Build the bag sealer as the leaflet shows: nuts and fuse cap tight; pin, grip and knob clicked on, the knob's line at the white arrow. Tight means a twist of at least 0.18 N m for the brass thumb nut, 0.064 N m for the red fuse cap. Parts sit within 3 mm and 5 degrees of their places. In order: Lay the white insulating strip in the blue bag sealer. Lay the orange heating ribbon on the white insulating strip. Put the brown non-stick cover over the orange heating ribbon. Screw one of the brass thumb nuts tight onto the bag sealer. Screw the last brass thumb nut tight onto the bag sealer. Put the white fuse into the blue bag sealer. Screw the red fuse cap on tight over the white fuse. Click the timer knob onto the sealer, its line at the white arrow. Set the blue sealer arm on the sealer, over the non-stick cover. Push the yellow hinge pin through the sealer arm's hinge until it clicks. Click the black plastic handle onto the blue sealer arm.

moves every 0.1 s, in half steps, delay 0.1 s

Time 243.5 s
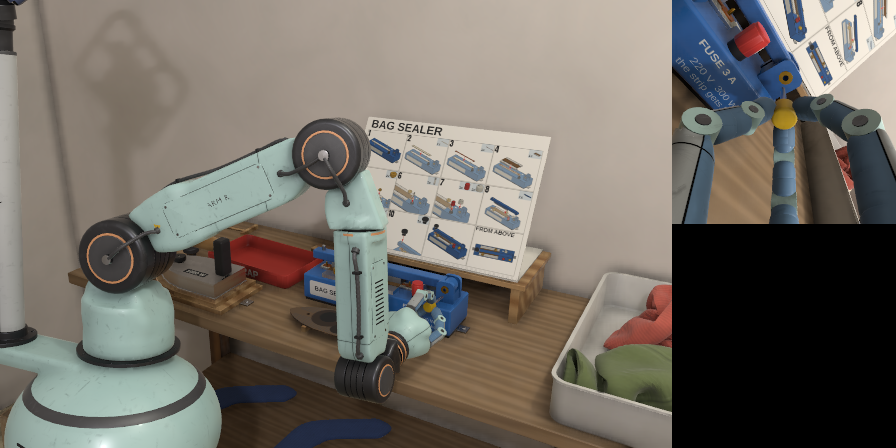C521 R544645522551499586574450455013t500484646i514508647m490506645e499561487

R507498513503500497500
R506500509
R503500505
hold
hold
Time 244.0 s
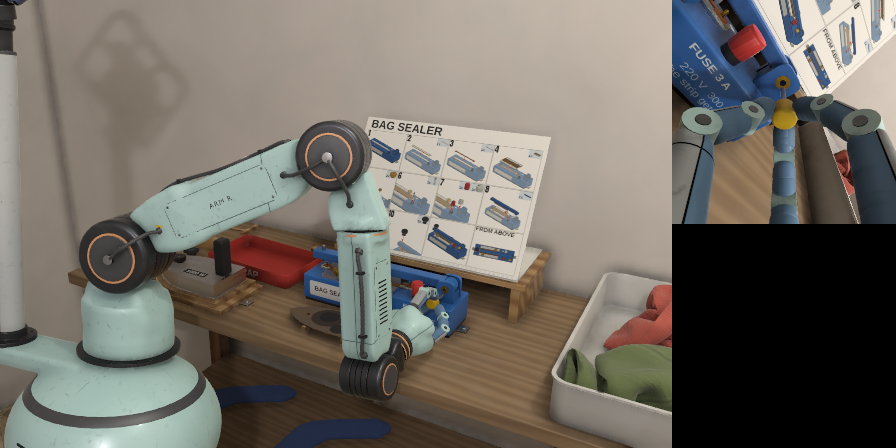C521 R545644525551496586574450454013t500484646i514508647m490506645e500563489

hold
R502498502
R503498505
R504500507
R506500507
R506500509
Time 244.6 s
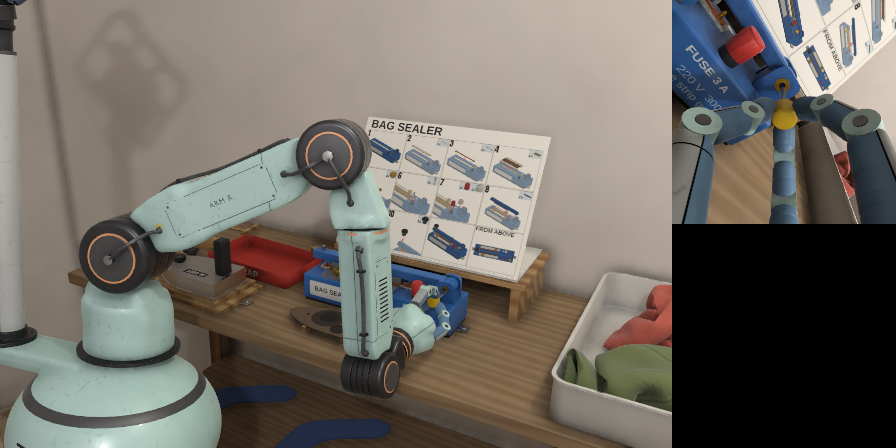C521 R546644526551496586574450454013t500484646i514508647m490506645e500563490

R507500513t500522488i473484481m524487483
R500500502t500525485i469481476m528485478
Rt500526484i468481474m529484476
hold
hold
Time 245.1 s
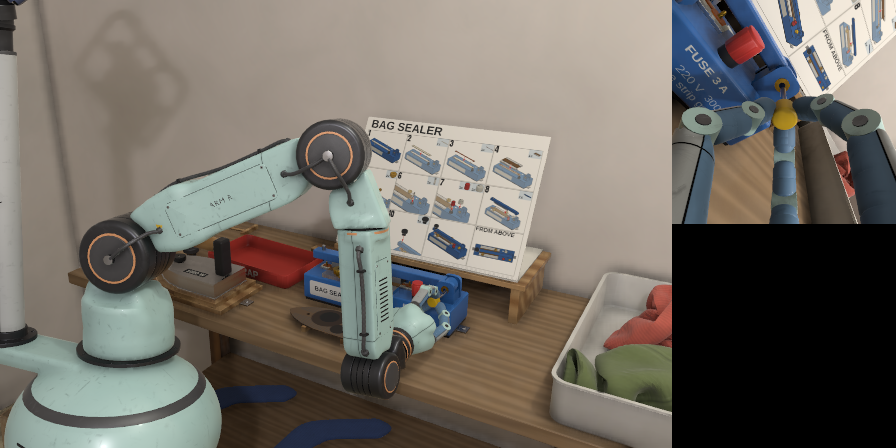C521 R546644526551496586574450454012t500485646i513508647m490506645e500562490

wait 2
R500502498
R499502494
R501502494t500523486i471482477m526485479
Rt500519490i476485484m521488486
R502502500
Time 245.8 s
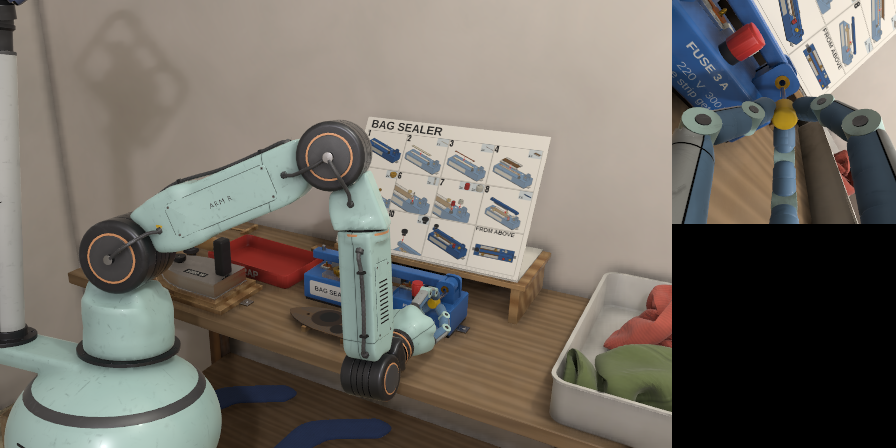C521 R546644525551496586574450454012t500485646i513508647m490506645e500563489

hold
Rm521488485
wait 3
R503498503
R504498507
R504500509
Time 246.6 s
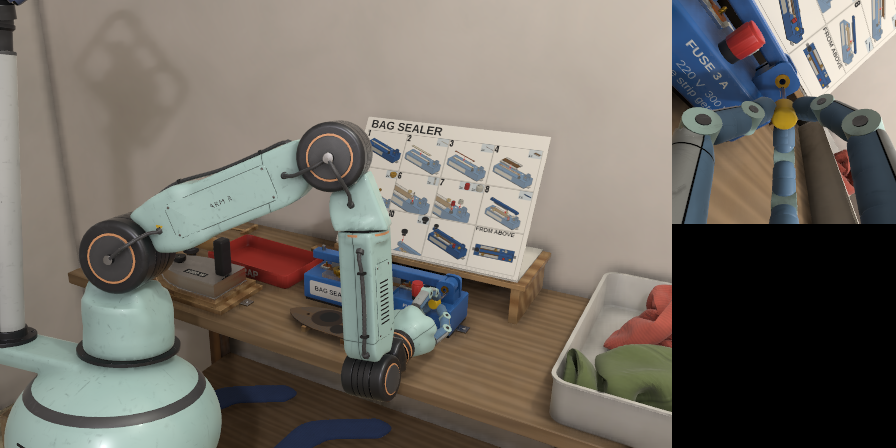C521 R546644525551496586574450454013t500484646i514508647m490506645e501563489

R507500511t500520489i475484482m523488484
R509500514t500523487i472482479m525486481
R500500500t500526484i468480474m529484476
Ri468481475m528483477
hold
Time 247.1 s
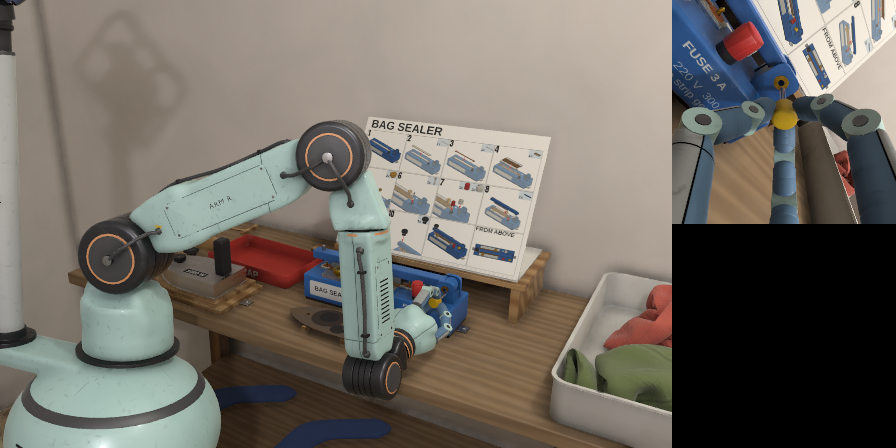C521 R546644525551496586574450454012t500485646i514508647m490506645e500563490

R500500502
hold
hold
R500502498
R497502495
R495498497t500524487i471482478m526485480
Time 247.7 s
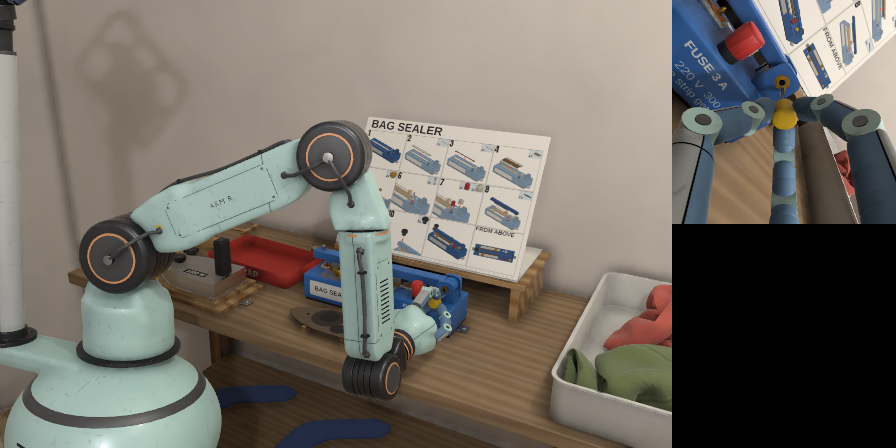C521 R546644525551496586574450454012t500485646i513508647m490506645e501563489

R494496501t500519490i476485484m521488486
hold
R498500502
hold
hold
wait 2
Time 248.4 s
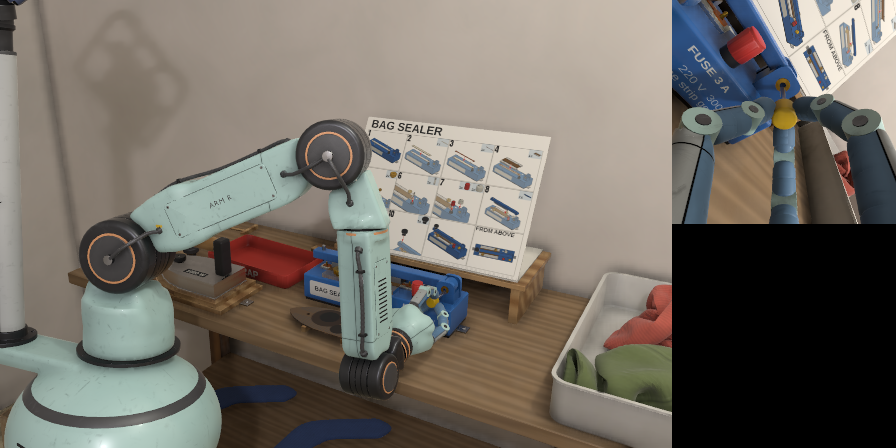C521 R545644526551496586574450454013t500484646i514508647m490506645e500562489

R502498502
R503498505
R504500509
R507500511
R509500514t500521488i473483481m524487482
R500500502t500524486i471482478m527485479
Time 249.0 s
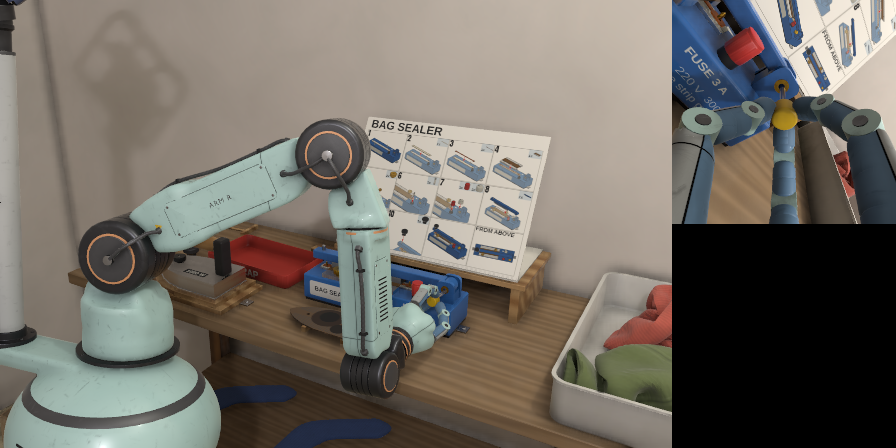C521 R546644526551496586574450454012t500484646i514508647m490506645e500562490

R500502500t500525485i469482476m527484478
hold
hold
hold
hold
R500500498t500526484i468481474m528484476
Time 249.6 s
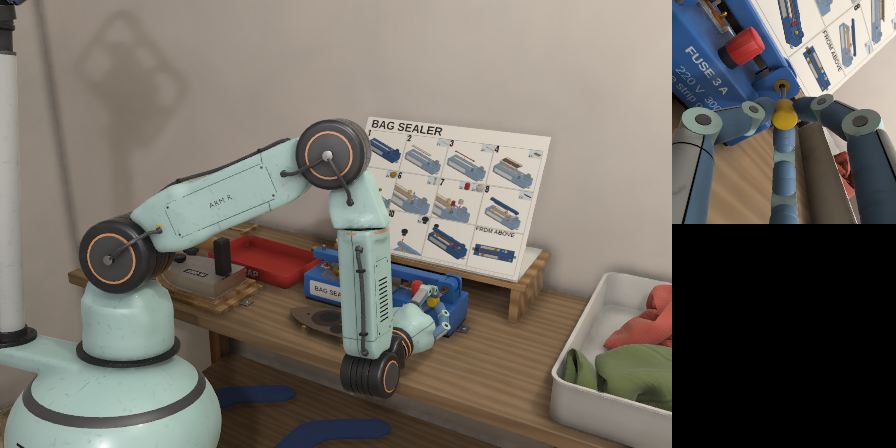C521 R546644526551496586574450454012t500485646i513508647m490506645e500562490

R497500495
R499498494t500524486i470482477m526485479
R503498495t500519490i476485484m521488486
hold
hold
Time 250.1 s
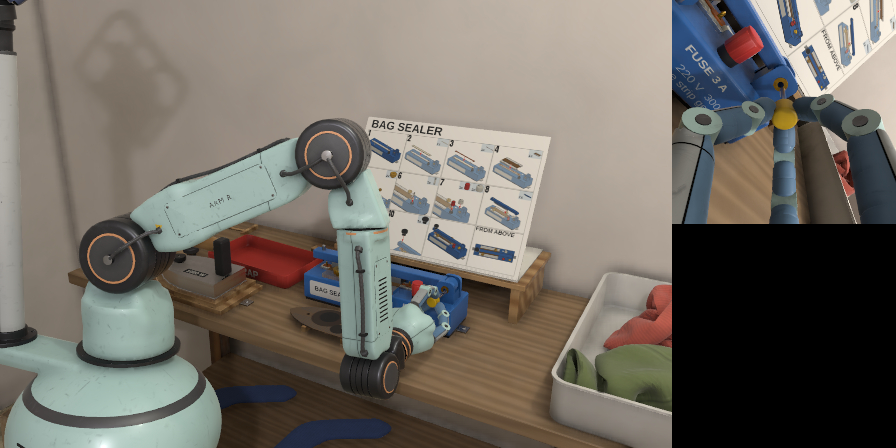C521 R546644525551496586574450454012t500485646i513508647m490506645e500562489

Rm521488485
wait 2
R500500502
R503500505
R506500509
R506500509
R507500513t500520489i475484482m523487484
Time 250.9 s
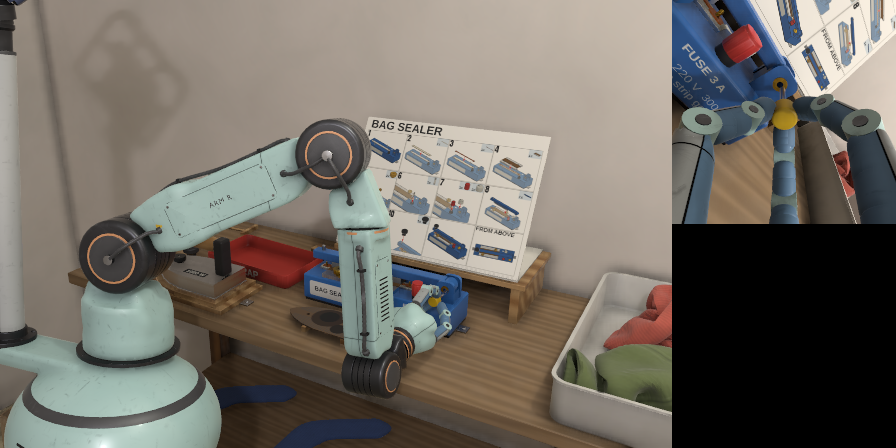C521 R546644526551496586574450454013t500484646i514508647m490506645e500562490

R508502517t500523487i472483479m525486481
R500500500t500526484i468481474m529484476
R500500500m528483477
hold
hold
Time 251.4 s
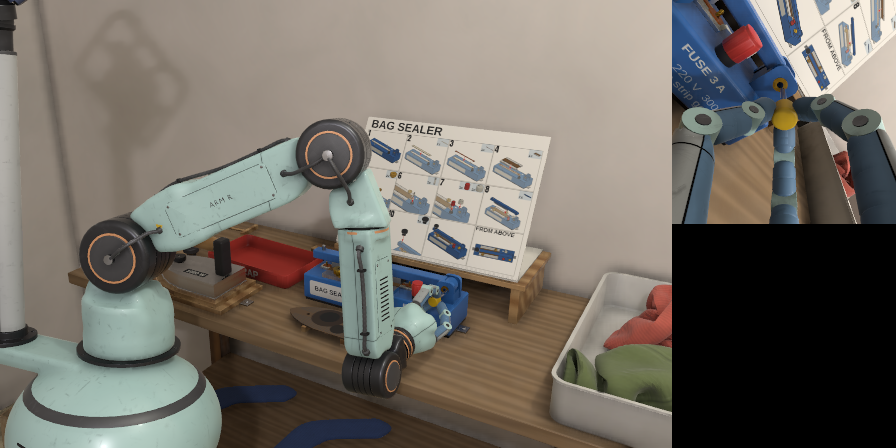C521 R546644526551496586574450454012t500485646i513508646m490506645e500562490

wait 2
R500502498
R497502495
R495504497t500524487i471482478m526485480
R496506499t500519490i476485484m521488486
R498504500
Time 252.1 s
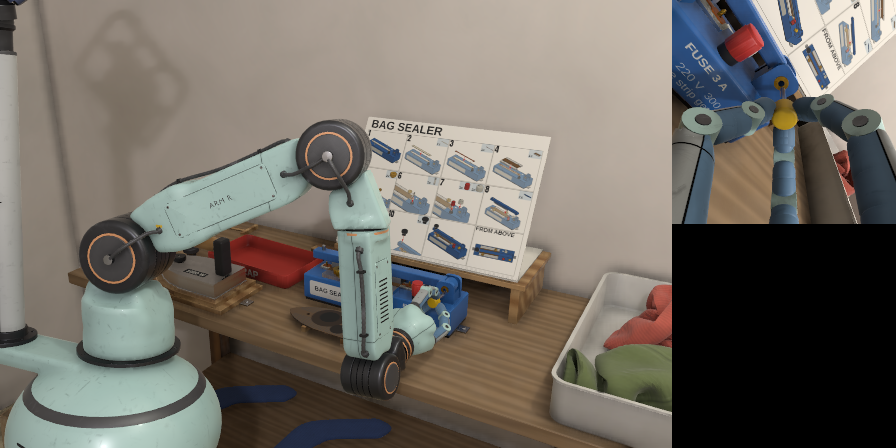C521 R546644525551496586574450454012t500485646i513508647m490506645e500563489

hold
hold
R500500502
R503500505
R504500509
R504500509
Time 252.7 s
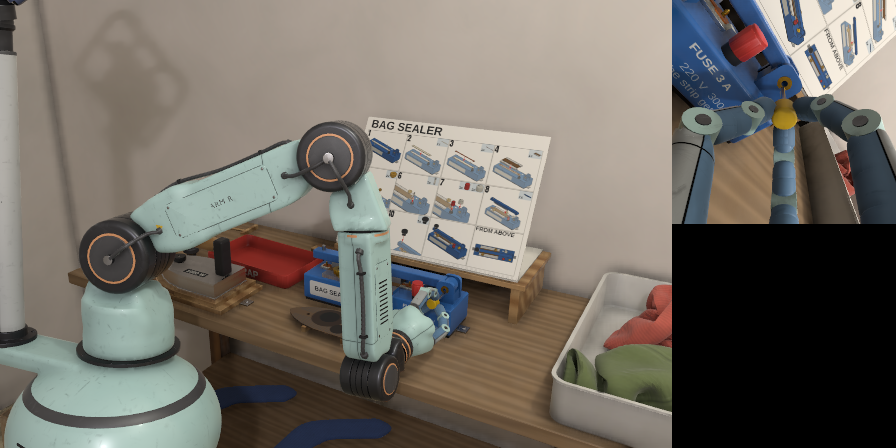C521 R546645526551496586574450454013t500484646i513508647m490506645e501563490

R507500513t500520489i475484482m523488484
R510500516t500523487i472483479m525486481
R500500500t500526484i468480474m529484476
Ri468481475m528483477
hold
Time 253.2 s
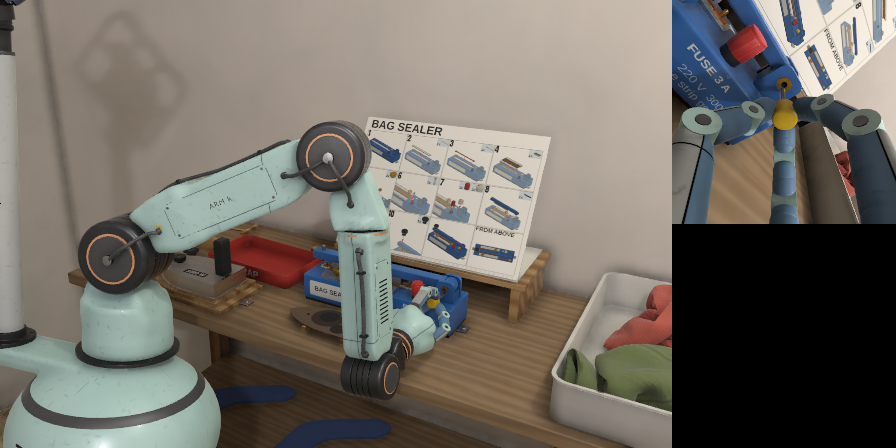C521 R546645526551496586574450454012t500485646i513508647m490506645e501563490

hold
hold
hold
R497500495
R493500487
R490500482t500524486i471482478m526485480
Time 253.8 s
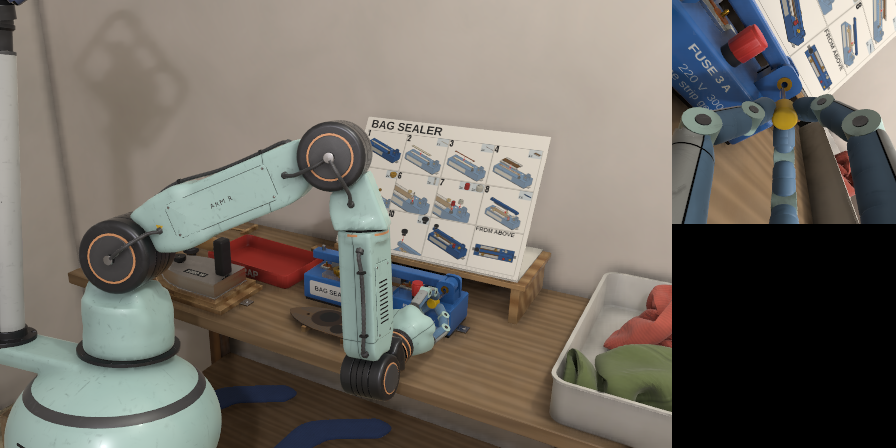C521 R546645526551496586574450454012t500485646i513508647m490506645e501563490

R490500482t500519490i476485484m521488486
R493500489
hold
hold
R504498507502496500500
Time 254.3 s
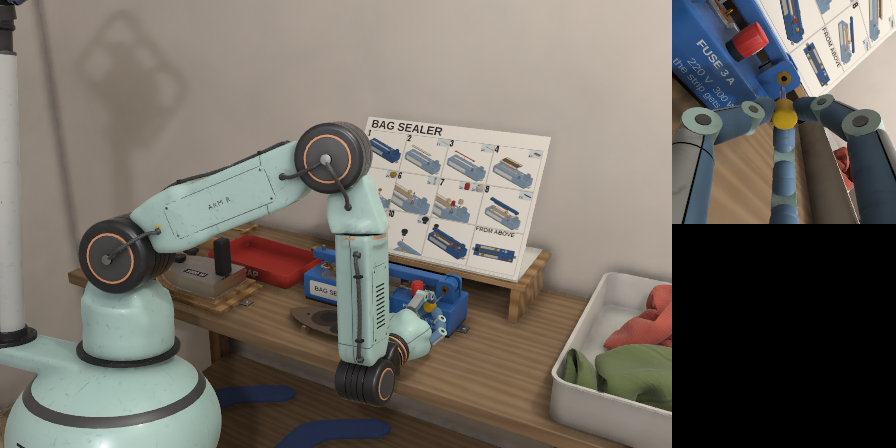C521 R544645522551496586574450454013t500484646i513508647m490506645e500563487

R507496513506492499500
R509498514505494497500
R507500511
R503500505
hold
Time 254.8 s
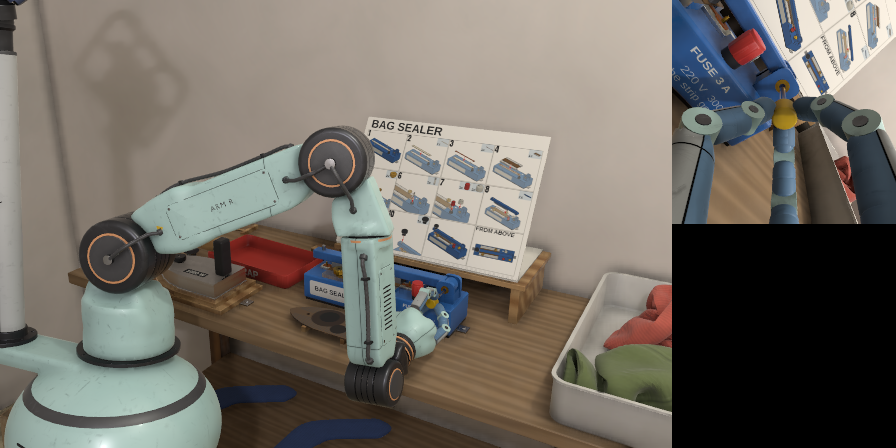C521 R545644525547493588575450456013t500484646i513508647m490506645e501565488

hold
hold
R503500503
R506500507
R507500511500498500500
R505500511
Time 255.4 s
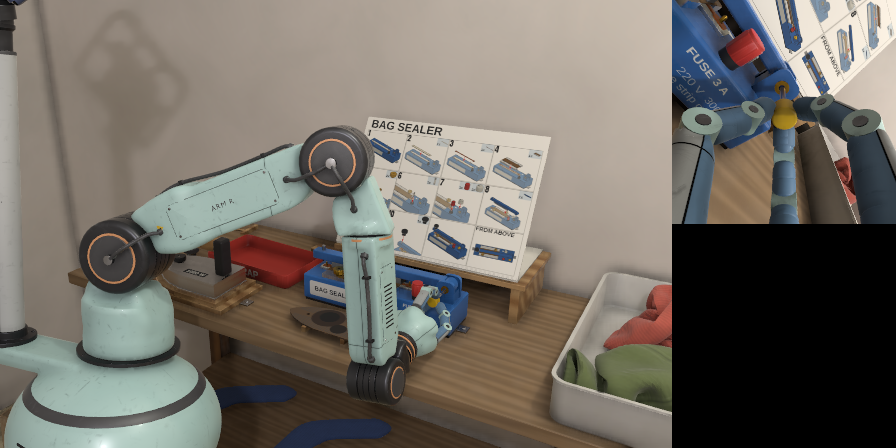C521 R546644526547493588575450456013t500484646i513508647m490506645e501565489

R504500509
R506500509
R507500511
R507500511
R507500511
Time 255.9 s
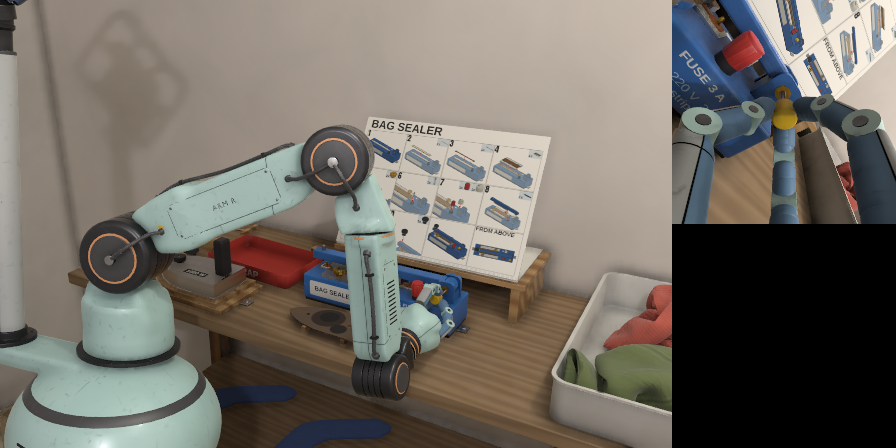C521 R548644529547493588575450456013t500484646i513508647m490506645e502565491

R504500509
R503500505
Rt500521488i474483481m524487482
Rt500524486i471481477m527485479
Rt500526484i468480474m529484476
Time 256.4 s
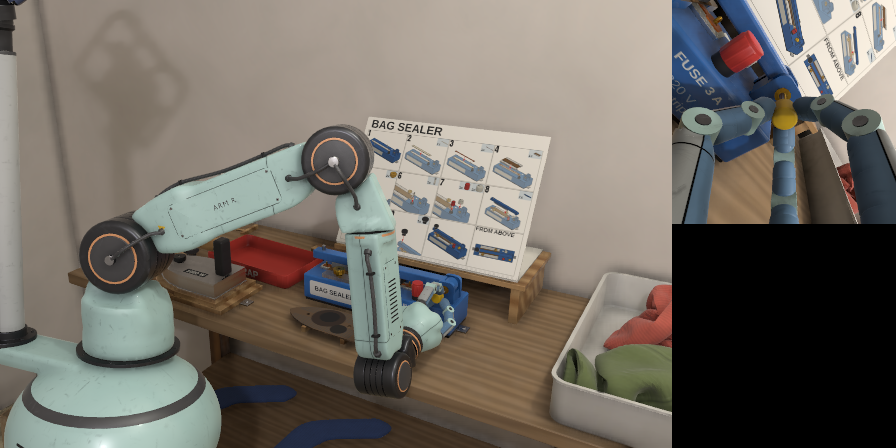C521 R548644530547493588575450456012t500485646i514508647m490506645e502565492

R501500506t500528482i466479471m531483473
R505500511t500530480i464478468m533482470
R510500518
R513500522m533481470
R511500520
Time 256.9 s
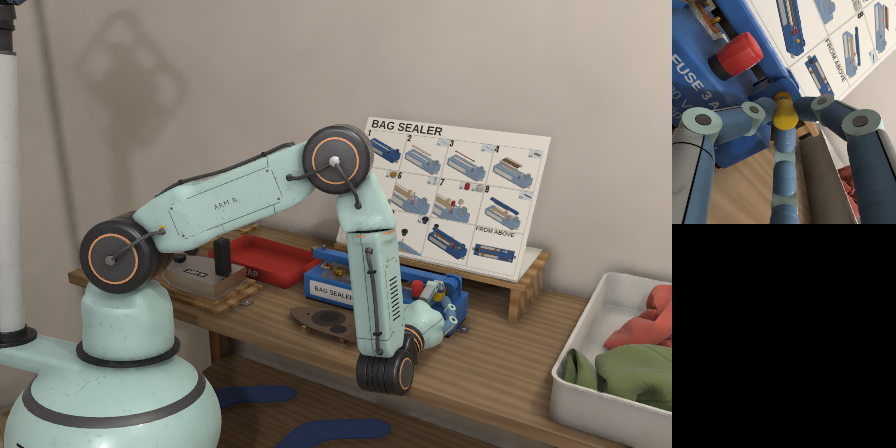C521 R550644532547493588575450456012t500485646i514508647m491506645e502565494

R514502524
R514502525
R511500522
R511500520
R511500520
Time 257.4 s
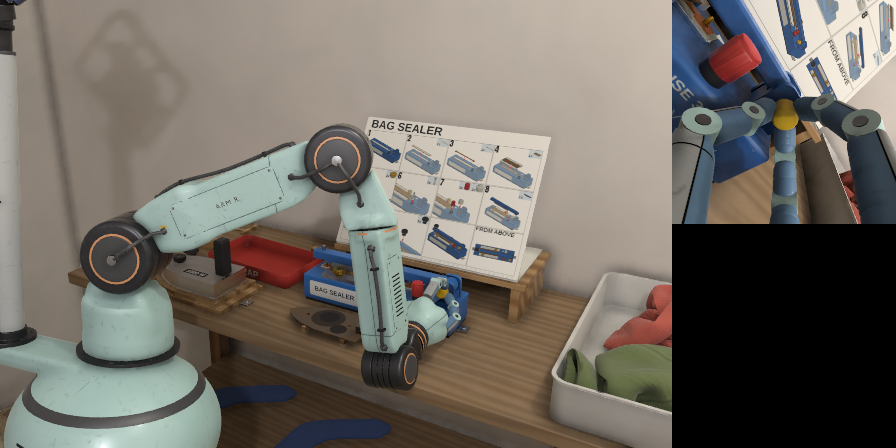C521 R552644536547493588575450456012t500485646i514508647m491506645e502566497

R510500518
R510500518
R511500520
R511500522
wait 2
R511500520
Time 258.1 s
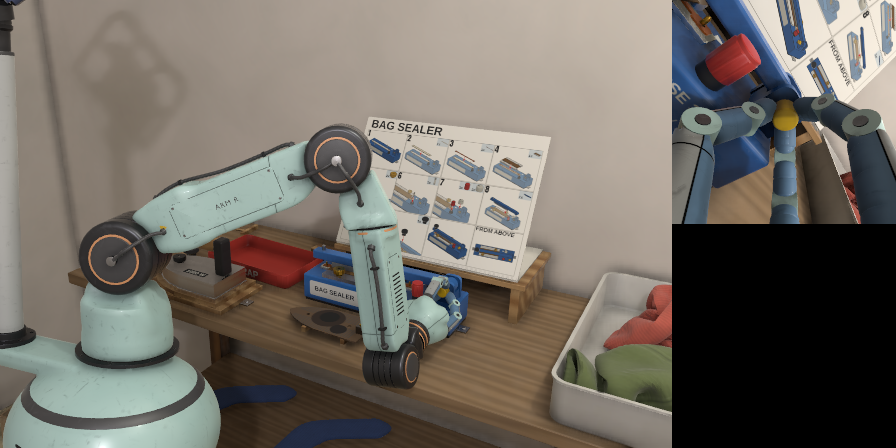C521 R552644537547493588575450456012t500485645i513508646m491506644e502566498

R507500515
R504500509
R504500507
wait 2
R500500502
hold
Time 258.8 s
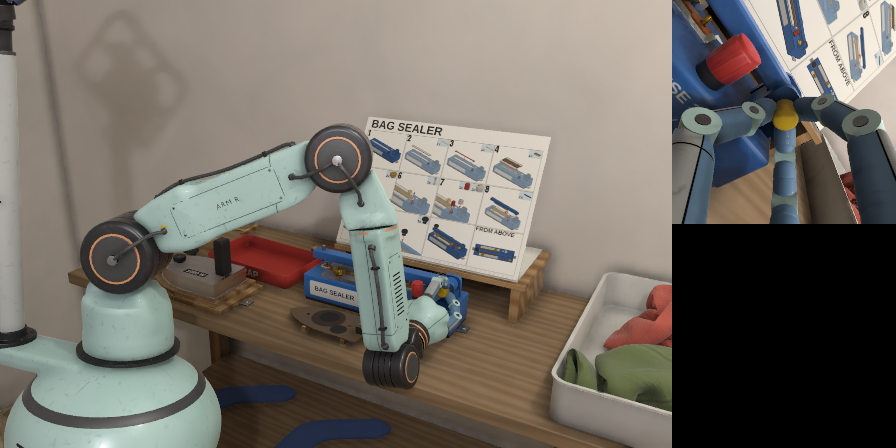C521 R552644536547493588575450456012t500485646i513508646m491506645e502566498

hold
hold
R500500500
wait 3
Rt500522488i472483480m524485482
Rt500507497i491495496m508495496
Rt500499500i501500500m499501500
Rt500497500i503502500m498502500
Rt500495499i505503499m495503499
Rt500481499i516509499m481510500
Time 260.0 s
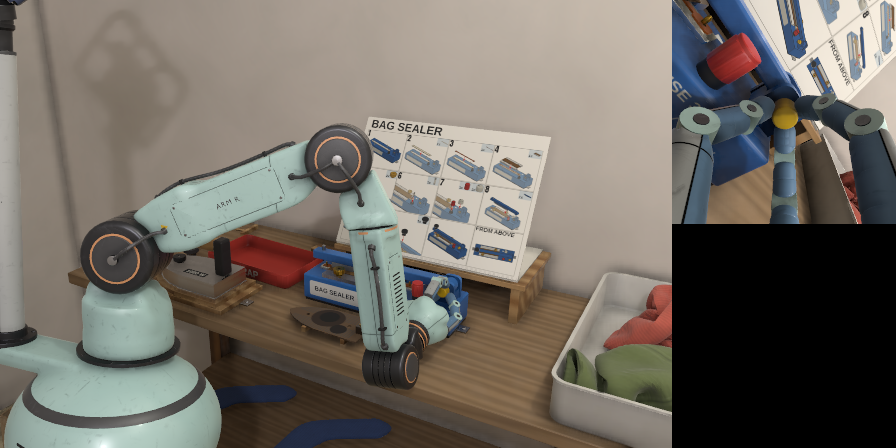C521 R552644536547493588575450456017t500483646i516510647m489507645e502566497

Rt500482500i516509499m480511501
Ri511506500m485508502
Rt500490501i504502500m493504501
Rt500491502
Rt500491502
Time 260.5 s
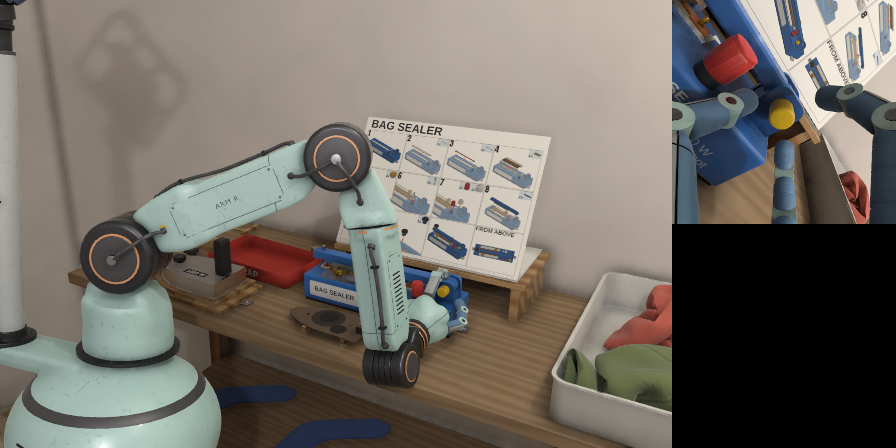C521 R552644536547493588575451456052t500468645i530518646m470518647e502565497

R502504508t500491502
R502506510t500491502
R502506508
R499506504t500491502
R495506497t500491502
R491506488
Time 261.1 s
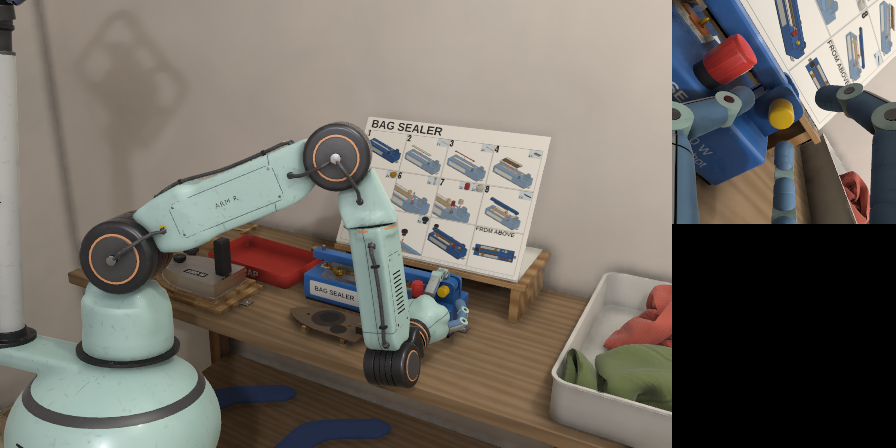C521 R552643536546493588576451457054t500466646i530518646m469518647e502565497

R487504478t500493501
R480504474
R471500474497500503500t500497500
R461494480490498509500t500499500
R443484503481496517500t500504499
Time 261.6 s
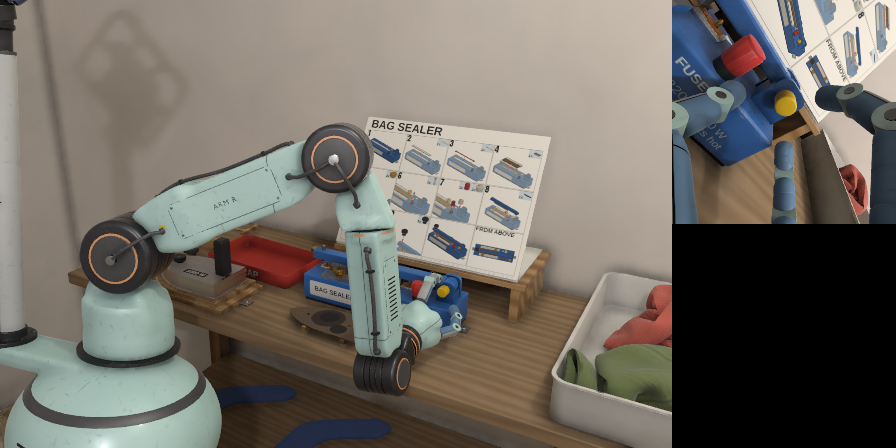C521 R547644531547495588576451457059t500458648i530518646m469518647e501564493

R430478526473494525500t500506499
R426474544468492530500t500506499
R428474553466492532500
R429472559466492532500
R428472564466494532500
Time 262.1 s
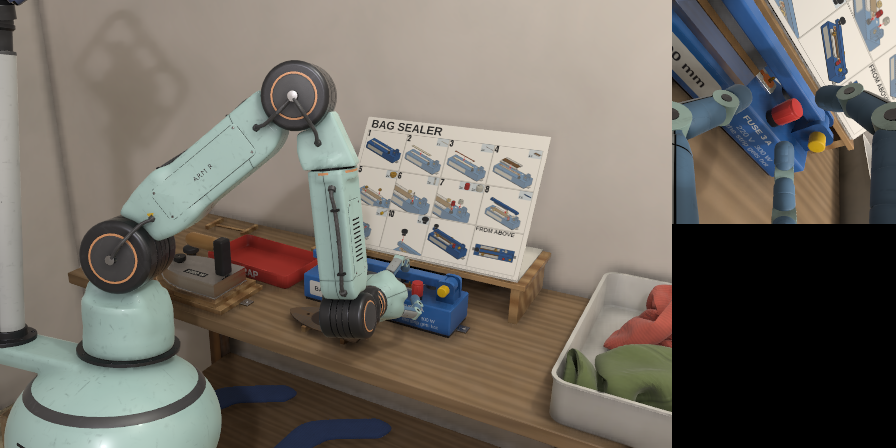C521 R529639538540527588588461472055t500464647i530518646m469518647e485540500

R427474568466494532500
R424474573464494531500
R419476576464496531500
R414480579465498528500
R413484577468498524500
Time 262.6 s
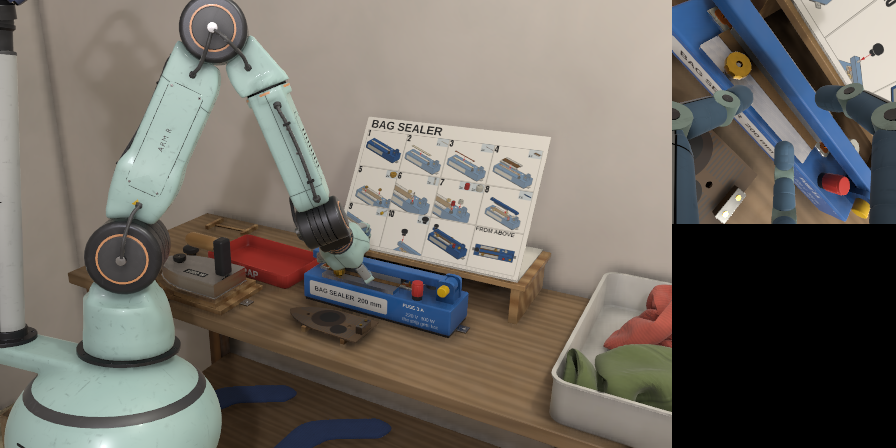C521 R508633557523563574597483485055t500465647i530518646m469518647e451519516

R416488571472500521500
R419492566475502518500
R421496565478502513500
R422498563480502511500
R424500561482504510500
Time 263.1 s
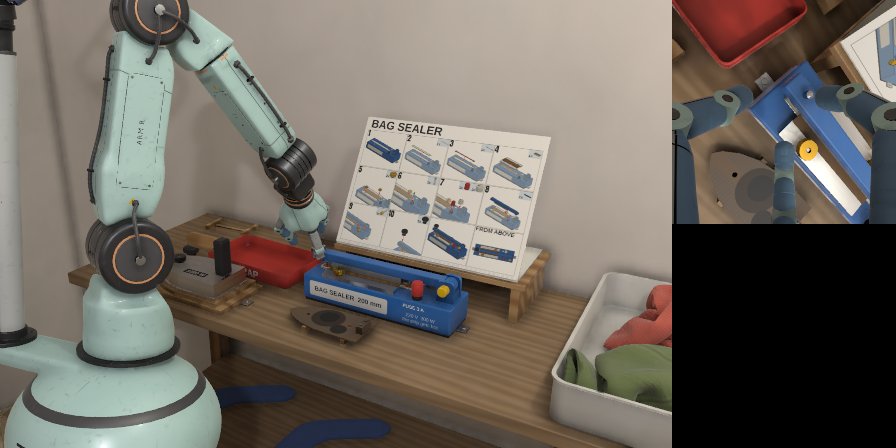C521 R485631576511583555599496487055t500465647i530518646m469518647e428513517

R429502555483504508500
R434502550485502507500
R439502547487504507500
R438502545487504505500
R435504548487504505500
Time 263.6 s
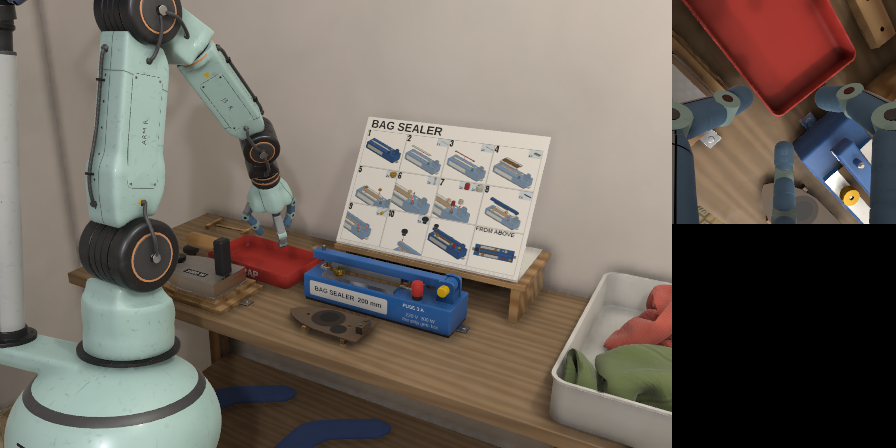C521 R466632591506591541599500484055t500465647i530518646m469518647e425513517

R432506551485504506500
R420506562483504506500
R409508568481506506500
R400508574479506507500
R400510574479506505500
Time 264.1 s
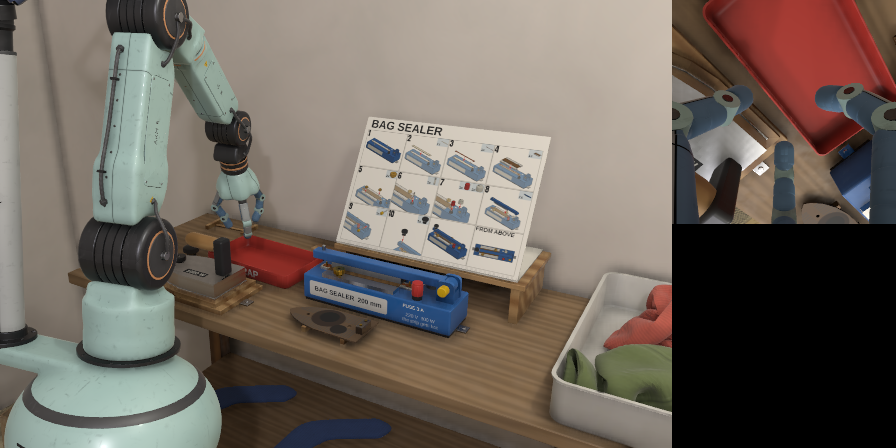C521 R445633607504596526598502480055t500465647i530518646m469518647e426516527

R399512577479506505500
R399514577479506505500
R405516569481506504500
R417522560484504504500
R444528542491504504500
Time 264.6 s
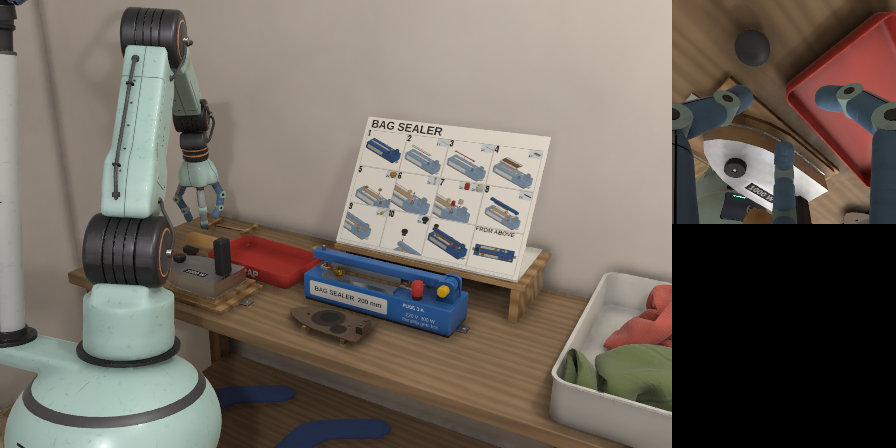C521 R418637627501600505597500474055t500465647i530518646m469518647e421527551

R468528524495502503500
R488516509
R497504503
hold
hold
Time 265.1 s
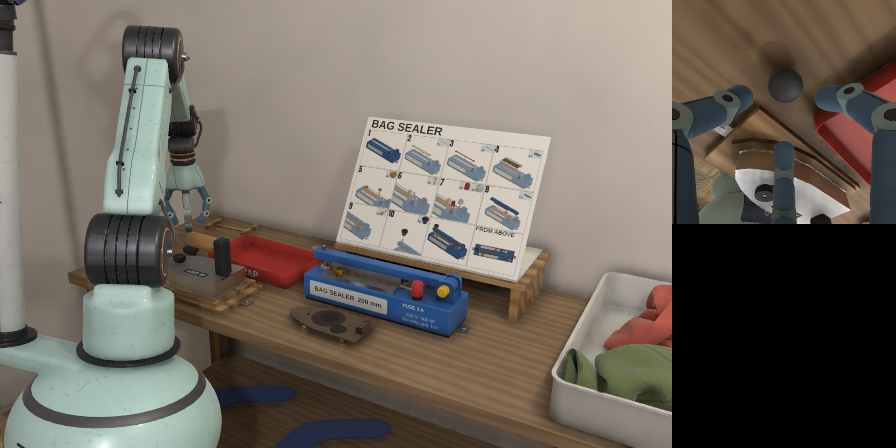C521 R409642633499600500596501473055t500465647i530518646m469518647e418534560

R503520497
R505542497
R505560497
R503564497
R502554498
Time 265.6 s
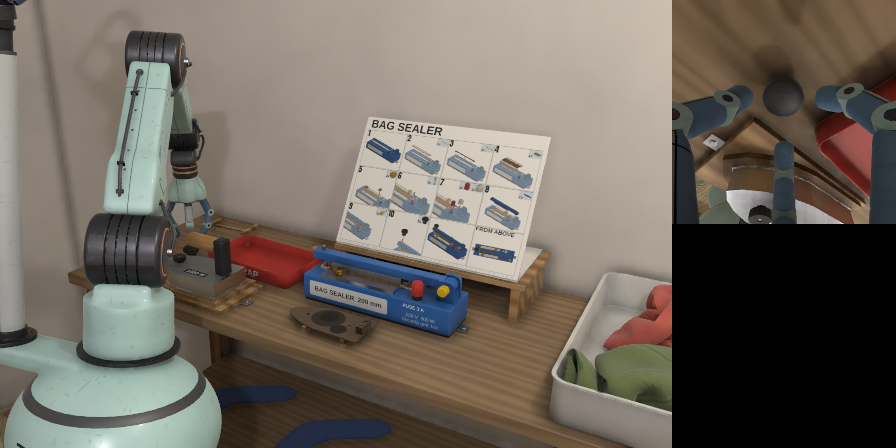C521 R410652632499600500596501473055t500465647i530518646m469518647e418537562

R500534498
R500516498
hold
hold
Rt500505500i496498500m504497500
hold
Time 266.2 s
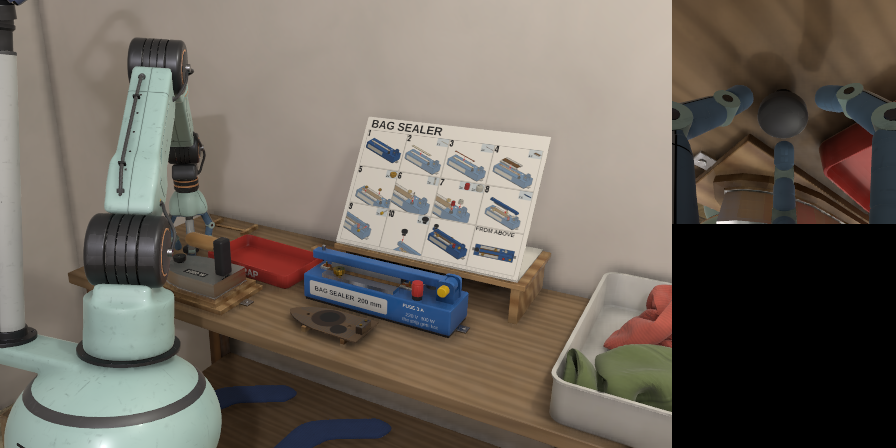C521 R410658632499600500596501473054t500465647i530518646m469518647e418540566

Rt500505500i496497500
Rt500505500i496497500m504498500
Rt500505500m504498500
Rt500505500i496498500m504498500
Rt500505500i496498500m504498500
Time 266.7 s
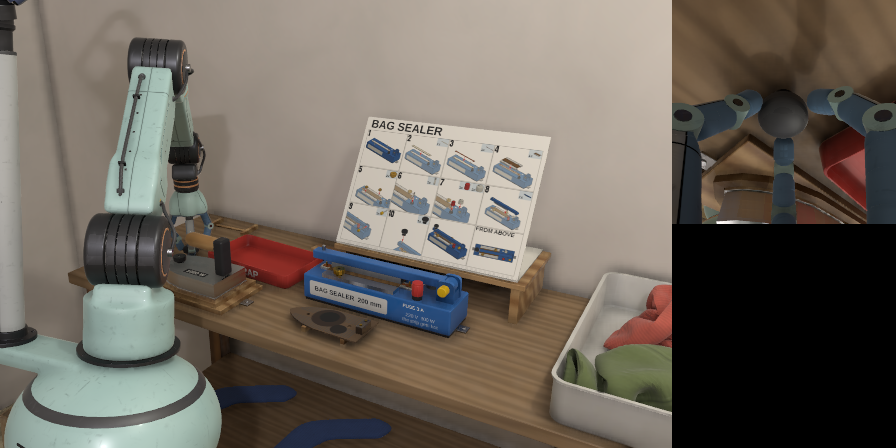C521 R410658632499600500596501473040t500473647i525514646m475514647e418540566

Rt500505500i496498500m504498500
Rt500501500i500499500m501500500
Rt500506498i493495497m508495497
Rt500512494i485491492m516491492
Rt500516492i479488489m521488489
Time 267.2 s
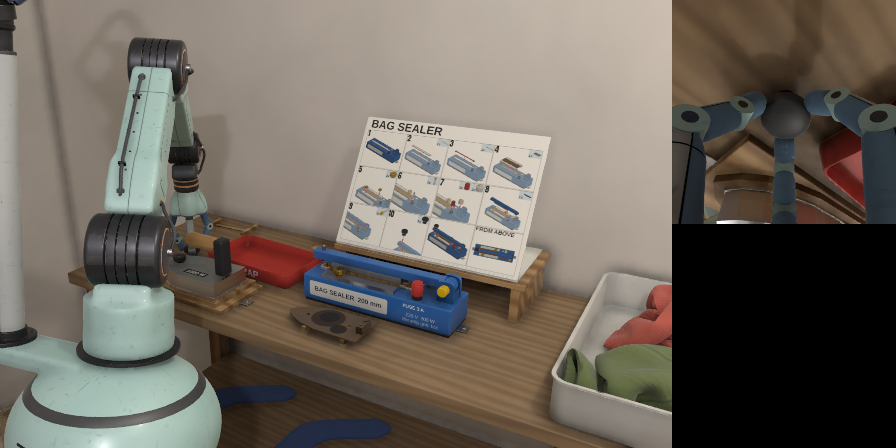C521 R410658632499600500596501473034t500476647i523513646m478513647e418540566

Ri480489490m519488490
hold
hold
R502486500
R508470498
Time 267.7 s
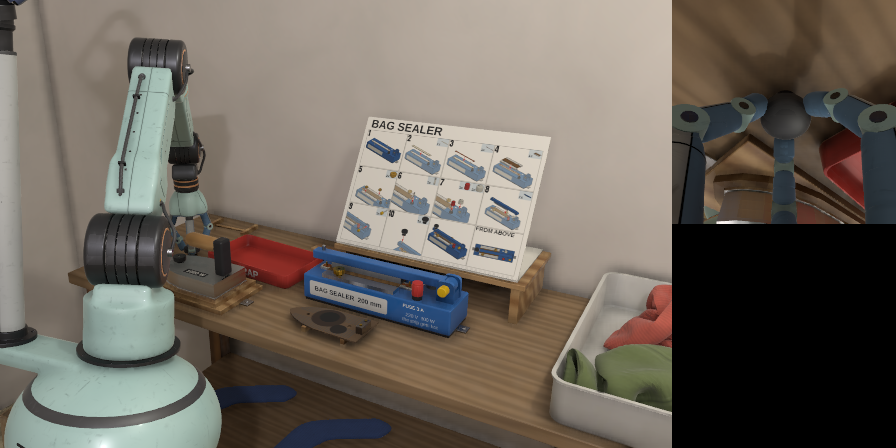C521 R410658632499600500596501473032t500478646i522513646m478513646e418540566

R524452488500498500500
R542442476500496500500
R567442460500494500500
R589448449498492500500
R598452445498492500500
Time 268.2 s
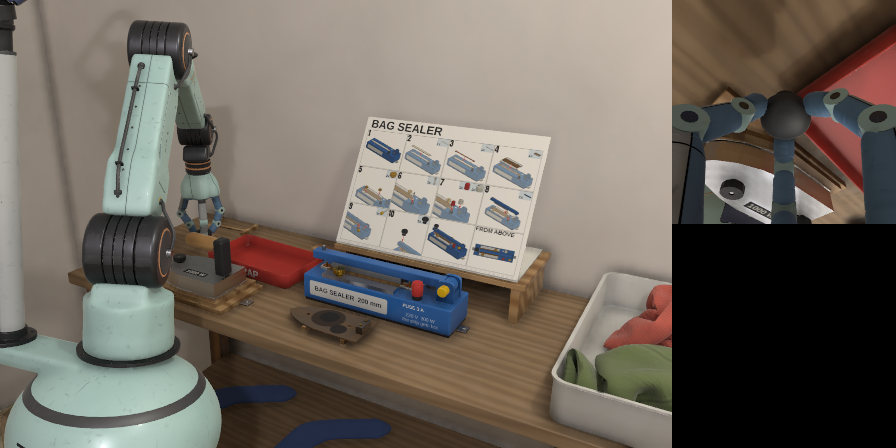C521 R422644625499600500597501476032t500478646i522513646m478512646e422532557

R600456442500492500500
R601458440500490498500
R603460441498490498500
R603462441498492498500
R603464441500492500500
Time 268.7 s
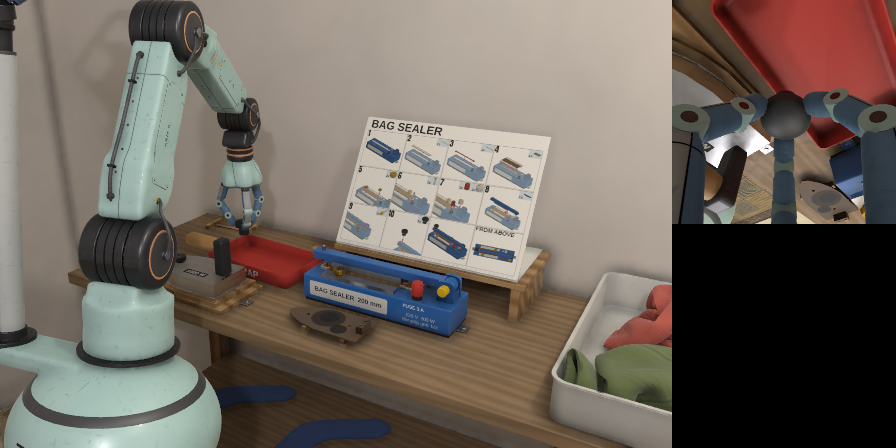C521 R449633609499600500599501485032t500478646i522513646m478512646e430522541

R603466439500490500500
R605468441498490498500
R607468440498490498500
R604470443500492498500
R596474445500492498500
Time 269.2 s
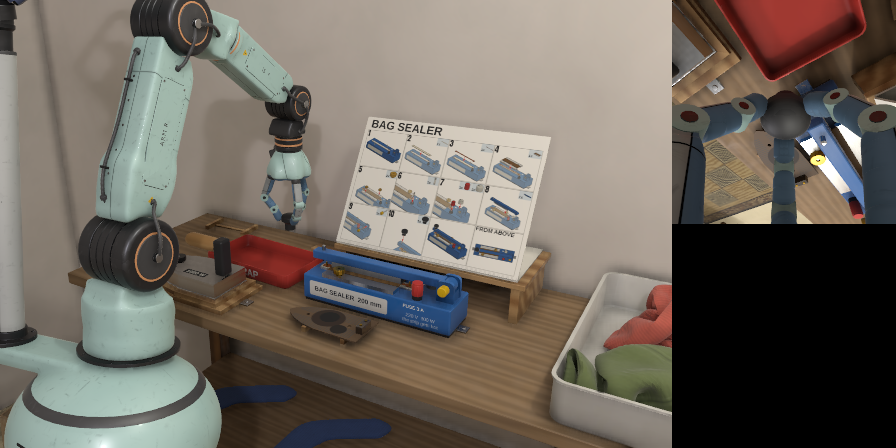C521 R478623592498600500600502493032t500478646i522513646m478512646e434519531

R585480450498492498500
R564496465498494498500
R538510479
R517510492
hold
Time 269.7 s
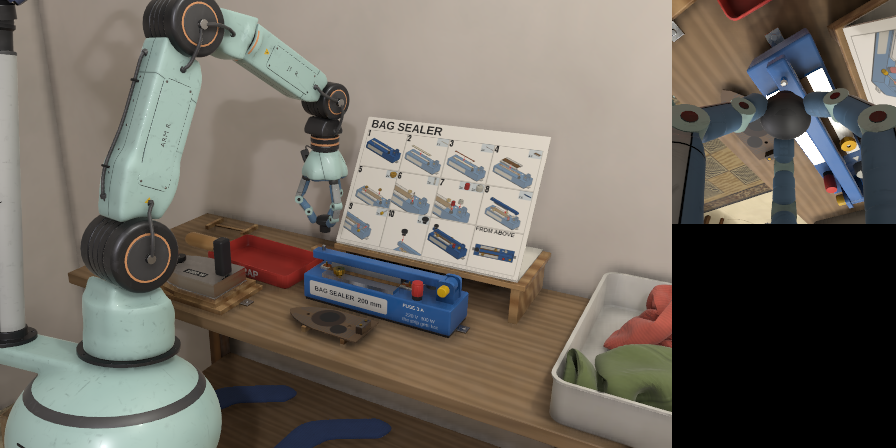C521 R495621582499600500600501498032t500478646i522513646m478512646e439519529

R500500500
hold
R500502500
R497516503
R493530504
R493532504
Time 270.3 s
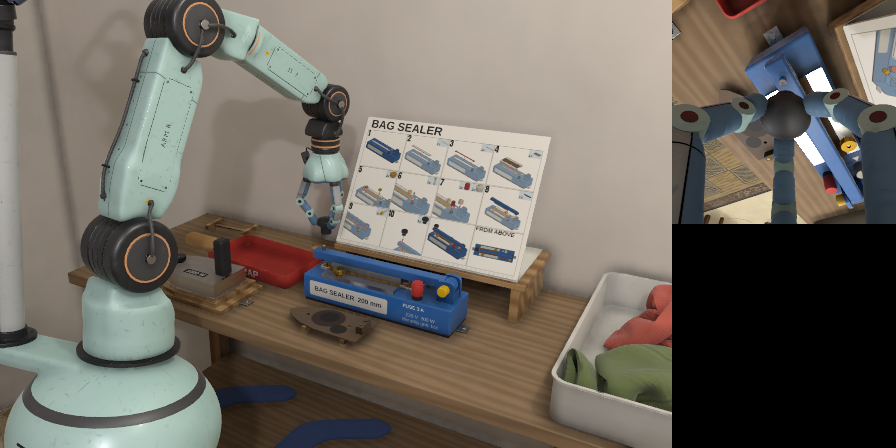C521 R495623582499600500600501498032t500478646i522513646m478512646e440519530

R494526501
R498514500t500514494m520489490
hold
hold
R500500500
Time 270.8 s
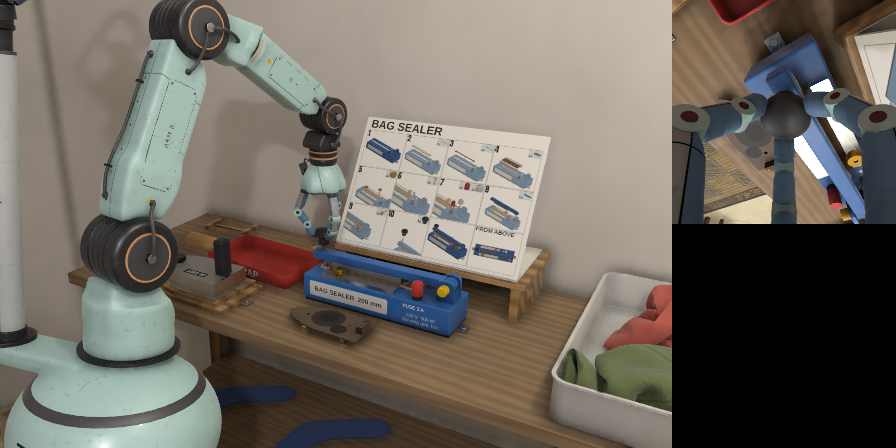C521 R494628583499600499600501498032t500478646i522513646m479513646e441520532

R500504500
R502508500
R502508500
R500508500
R498510500
R500510500
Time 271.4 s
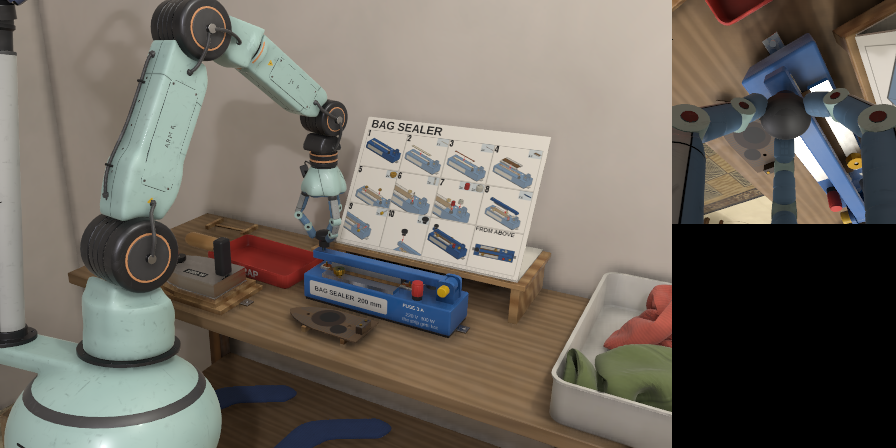C521 R494630583499600500600501498032t500478646i522512646m479513646e442521532

R500506500
hold
hold
hold
R500506498t500523488i470484481m530483481
R500514498t500532480i460478469m539477468
